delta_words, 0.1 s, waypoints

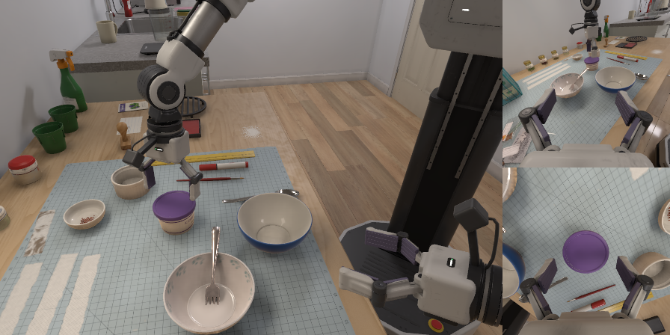R -167 422 523, -4 99 -10, -93 0 36, 96. L 137 344 292, -82 19 54, 57 19 80, 96. Camera 514, 0 57 82, 100 1 0

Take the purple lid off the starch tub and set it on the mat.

R left 2 down 3 near 3 tipaway 0 L left 16 down 13 away 11 tipaway 6 ccw 6 tipleft 2
